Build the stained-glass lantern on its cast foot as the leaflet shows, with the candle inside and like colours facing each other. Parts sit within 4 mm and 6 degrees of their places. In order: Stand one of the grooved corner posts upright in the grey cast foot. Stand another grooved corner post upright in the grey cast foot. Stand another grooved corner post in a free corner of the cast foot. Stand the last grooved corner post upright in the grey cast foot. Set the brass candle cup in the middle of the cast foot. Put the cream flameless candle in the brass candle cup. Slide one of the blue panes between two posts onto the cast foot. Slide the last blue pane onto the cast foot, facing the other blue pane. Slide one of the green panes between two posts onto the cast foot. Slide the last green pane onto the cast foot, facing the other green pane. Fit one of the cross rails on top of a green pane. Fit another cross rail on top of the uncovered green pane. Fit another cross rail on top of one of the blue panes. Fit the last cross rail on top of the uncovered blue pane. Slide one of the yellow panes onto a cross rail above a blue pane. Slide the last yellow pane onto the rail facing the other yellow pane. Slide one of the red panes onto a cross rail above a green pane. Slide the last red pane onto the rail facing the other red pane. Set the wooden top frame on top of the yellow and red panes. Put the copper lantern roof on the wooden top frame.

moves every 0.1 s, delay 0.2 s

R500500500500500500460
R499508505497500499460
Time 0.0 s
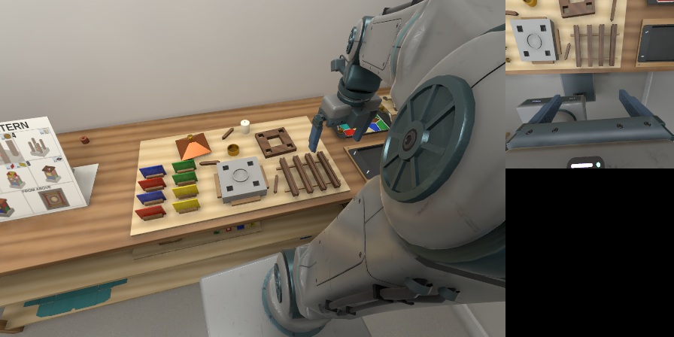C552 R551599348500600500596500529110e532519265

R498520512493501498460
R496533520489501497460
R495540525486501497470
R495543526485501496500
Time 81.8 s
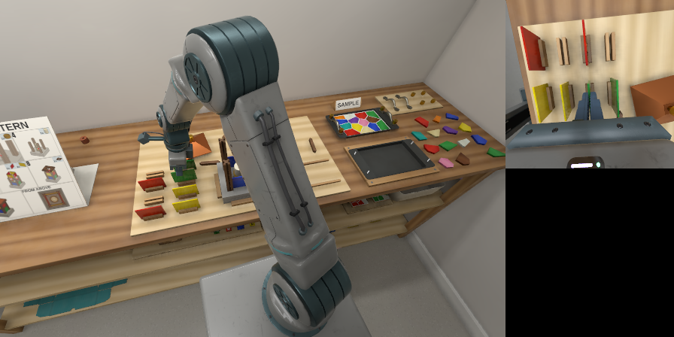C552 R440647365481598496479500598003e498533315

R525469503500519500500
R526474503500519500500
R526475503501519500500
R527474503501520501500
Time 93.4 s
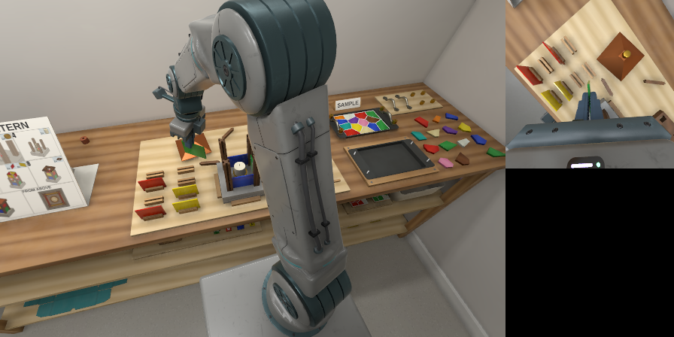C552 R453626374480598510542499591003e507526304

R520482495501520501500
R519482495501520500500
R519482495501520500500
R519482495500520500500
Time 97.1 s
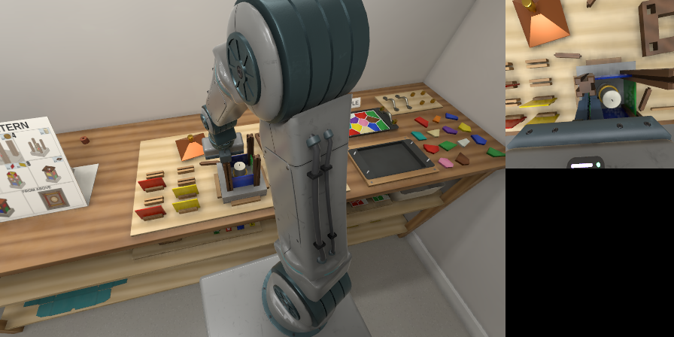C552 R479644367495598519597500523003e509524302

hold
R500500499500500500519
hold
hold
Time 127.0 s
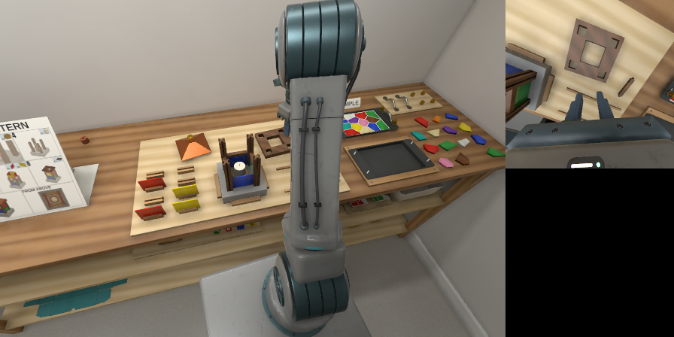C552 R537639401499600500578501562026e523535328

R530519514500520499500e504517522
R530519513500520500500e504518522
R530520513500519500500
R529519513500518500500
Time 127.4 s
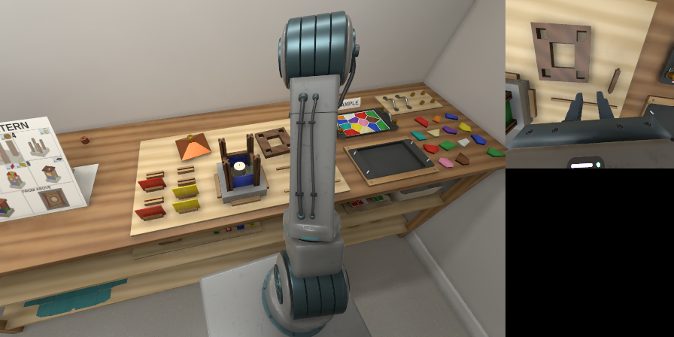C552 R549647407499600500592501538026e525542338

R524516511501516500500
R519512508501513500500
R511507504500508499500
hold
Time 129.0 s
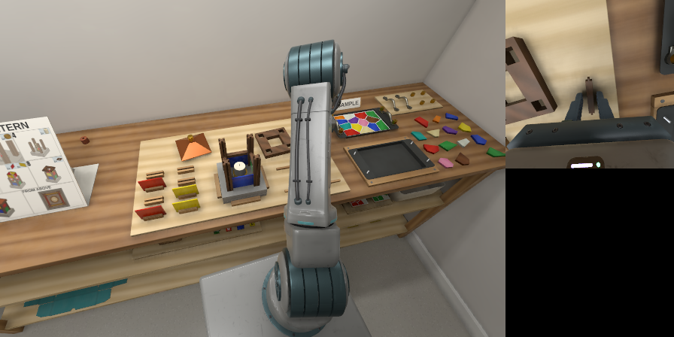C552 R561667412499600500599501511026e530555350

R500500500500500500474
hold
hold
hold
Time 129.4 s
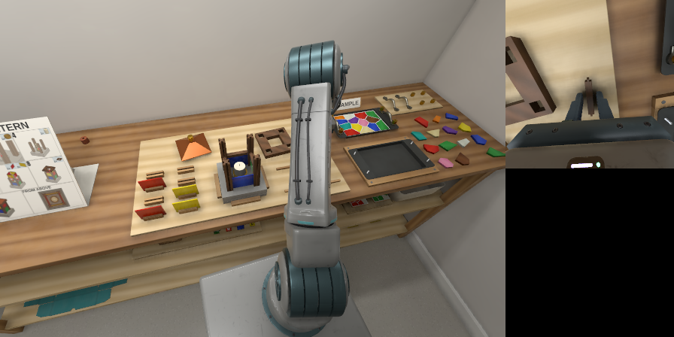C552 R561667413499600500599501511011e530555350

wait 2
R499482500500499500500
R497464498500498500500
R492449494501495500500
R486450488500490500500
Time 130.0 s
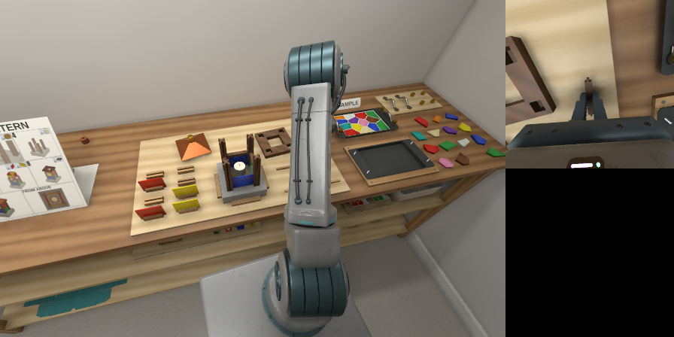C552 R561663412499600500599501512011e529552347

R479458483500485500500
R474470478500481501500
R471479477500480501500
R471484477500480501500
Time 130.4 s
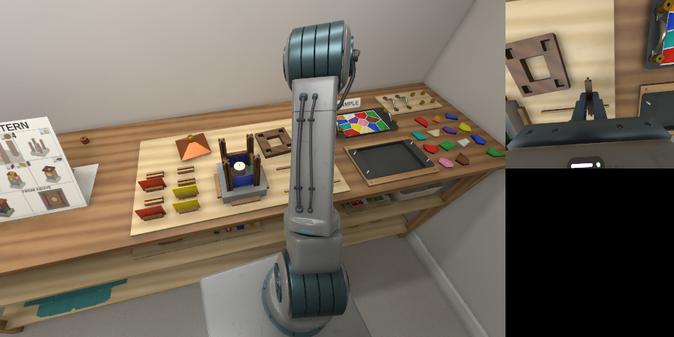C552 R555645407499600501596501527011e526540335

R471486477500480501500
R470487476500479501500
R471486476500479501500
R471486477500480501500
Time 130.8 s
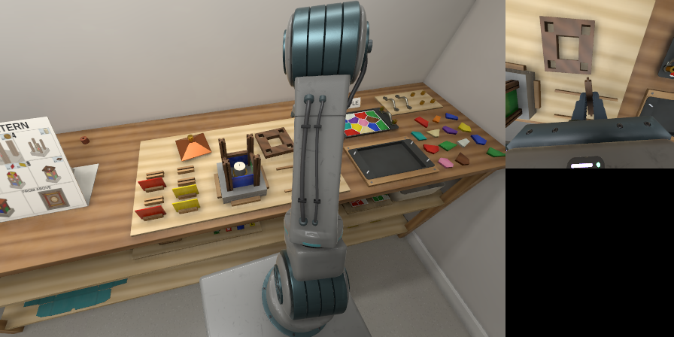C552 R543638398498600501585501553011e524532324

R472486477500480501500
R471487477500480501500
R471487477500479501500
R471486477500480500500
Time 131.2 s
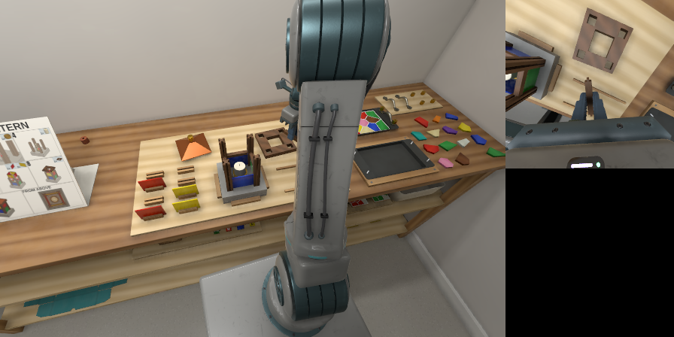C552 R530632387496600501564502577011e524527313

R472486476500480500500
R471486476500480501500
R471486476500479501500
R471486477501480501500
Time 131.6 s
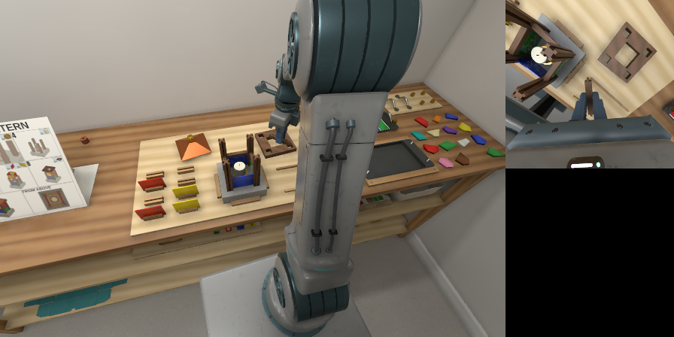C552 R520627379496600501543501590011e523523302

R471487477501480501500
R471486477500480501500
R472486477500479501500
R471486477500479501500
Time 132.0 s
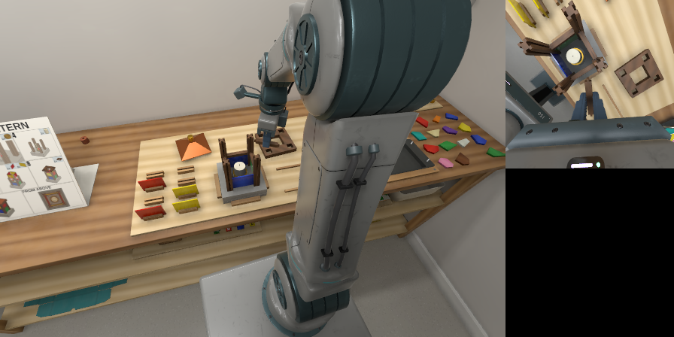C552 R508622369495600501516500599011e524520292

R472487476500480501500
R473490478500482501500
R480503484500486501500
R488515490500492501500
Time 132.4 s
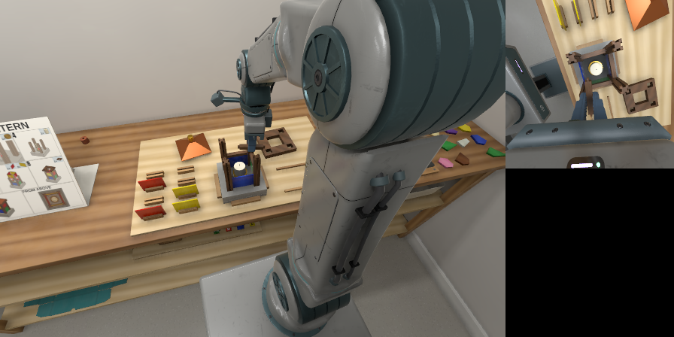C552 R497616360494600499487500599011e525519284

R496516496500496500500
R499507499500499500500
hold
hold
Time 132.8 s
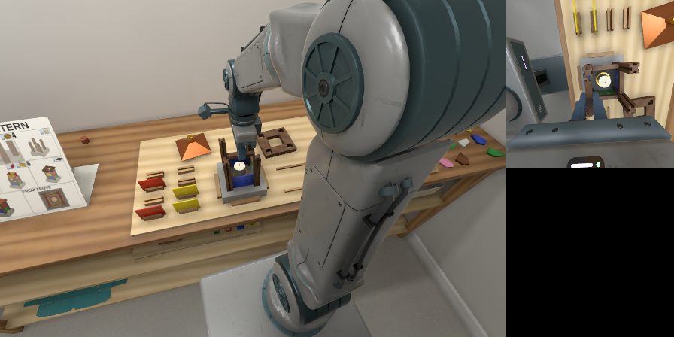C552 R493620356493600499476500597011e524519285

hold
R500502501
R500504501
R500505501499500501500
R500505500
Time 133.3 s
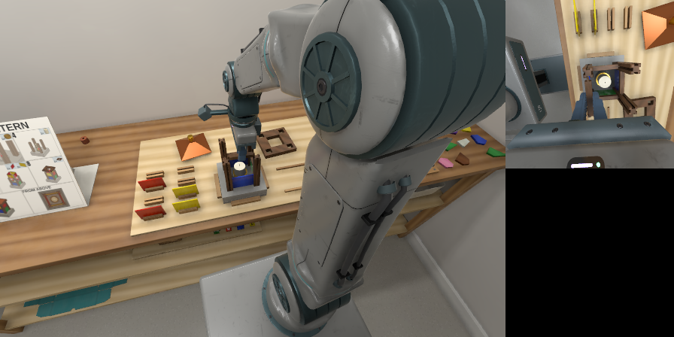C552 R493621356493600499477500597011e524519286

R501504500
R502502500501500499500
R501502500501500496500
R500505500502500494500
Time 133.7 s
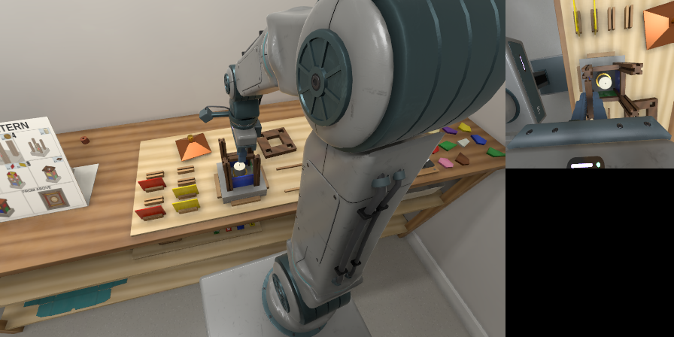C552 R493623356493600498477501597011e524519287

R499510500501500495500
R500516500
R500523500
R500530500
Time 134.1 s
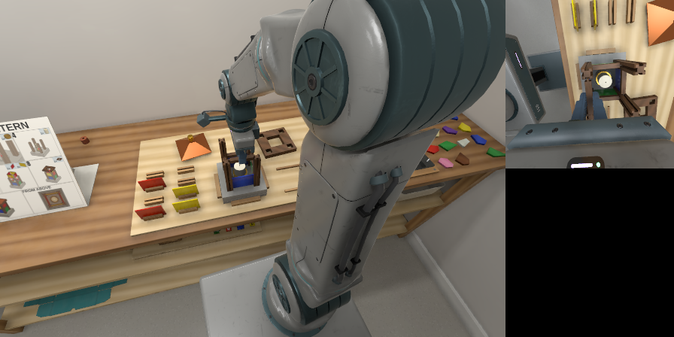C552 R493625356499600499477500597011e522520289

R500533500
R500531500
R500524500
R500516500
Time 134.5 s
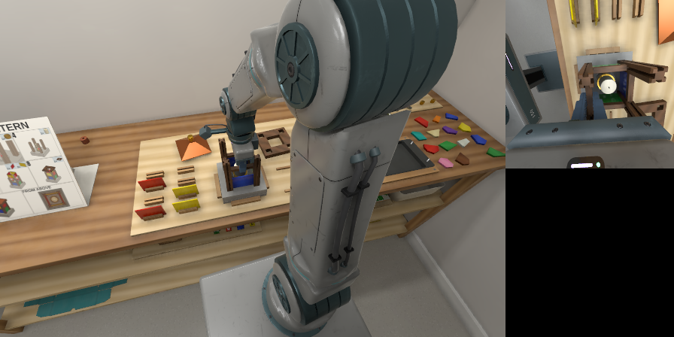C552 R493637356499600499477501597011e519521296

R500508500
hold
hold
R500500500500500500515
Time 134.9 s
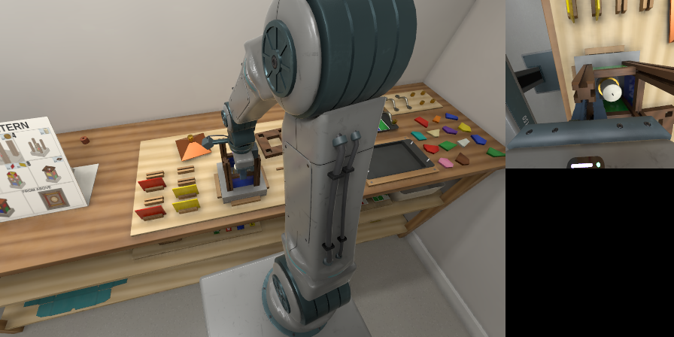C552 R493643356499600499477500597011e518522299

hold
hold
R500500500
hold
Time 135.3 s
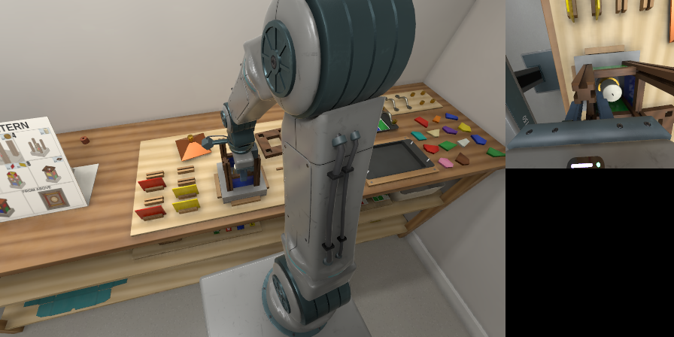C552 R493643356499600500477500597026e518522299

hold
R500482500
R500464500
R498448499
R493446499
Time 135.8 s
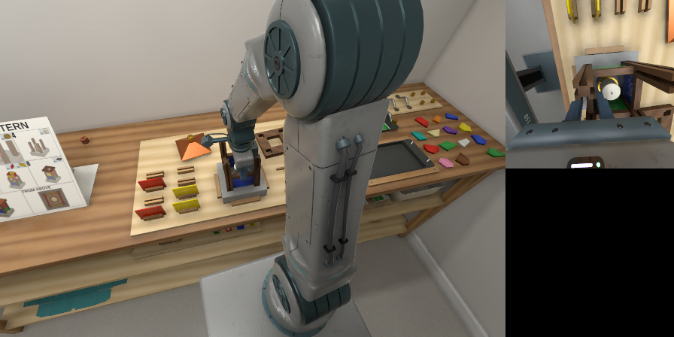C552 R493634356499600500477500597026e520521295

R479450499500500501500
R466460498499500502500
R453481496499500502500
R445501496499500502496
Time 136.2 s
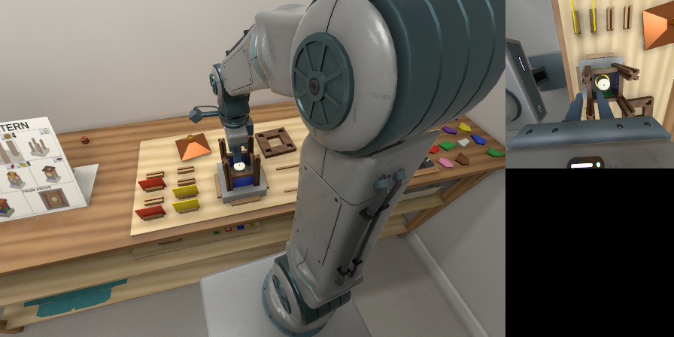C552 R486617356498600500477500597026e522519286

R442517496499500503500
R444524496499500503500
R447529496500500503500
R451533496500500503500e470512525
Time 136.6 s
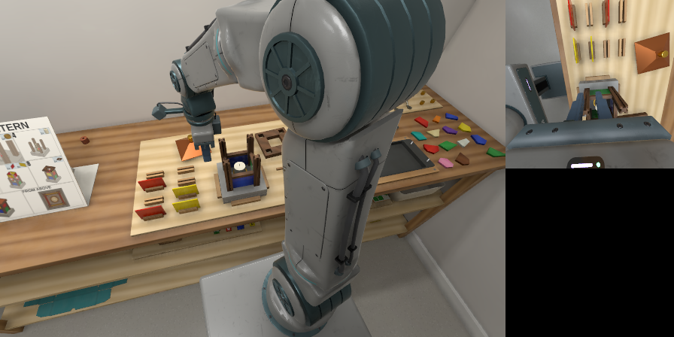C552 R464620354495600498477501597022e515521294

R458541497
R467547498500500502500
R480548499
R490541499
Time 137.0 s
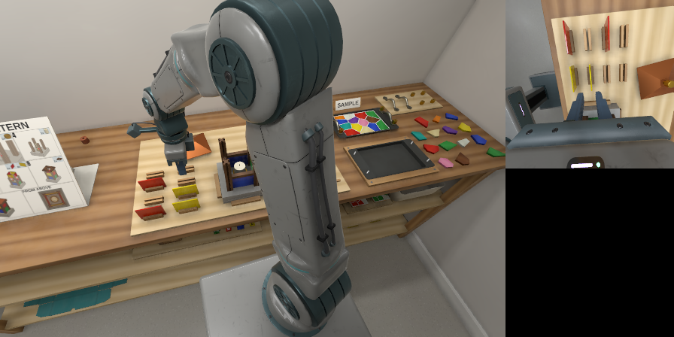C552 R446636352492600498477500597022e503527304

R497525499500500501500
hold
hold
R501499500
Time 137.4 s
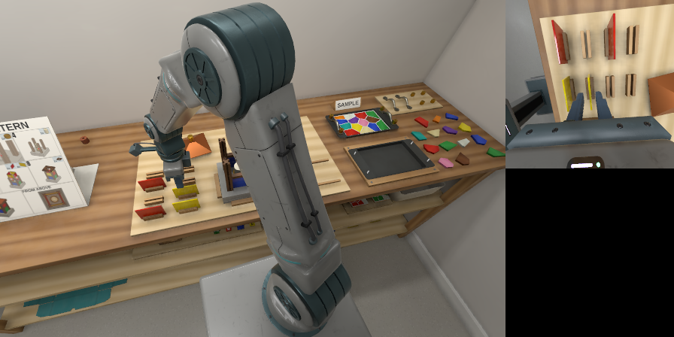C552 R443648352491600498477500597022e498531310

hold
R501505500
R501514500
R501522500
R500524500
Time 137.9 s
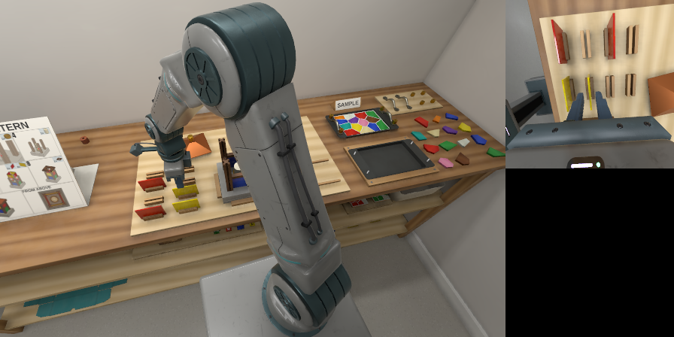C552 R444650352491600498477500597022e497531311

R500519500
R500511500
R500505500
hold
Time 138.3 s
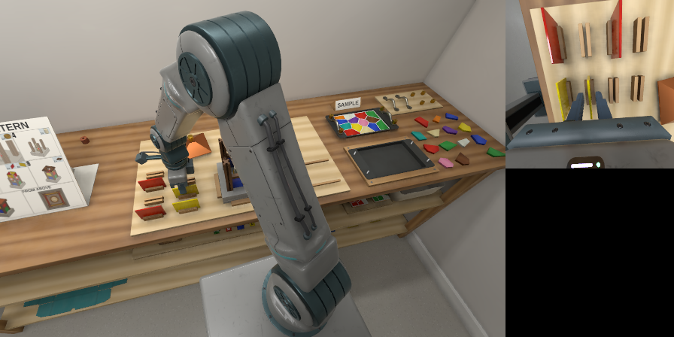C552 R444657352491600498477500597022e494534315

hold
hold
R500499500500500500478
hold
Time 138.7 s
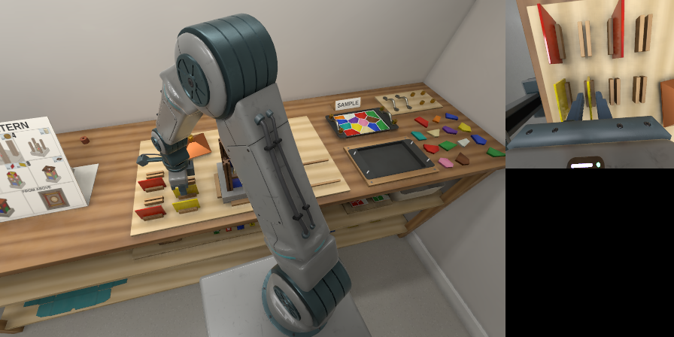C552 R444658352491600498477500597022e494534315

hold
hold
R501500500
hold
hold
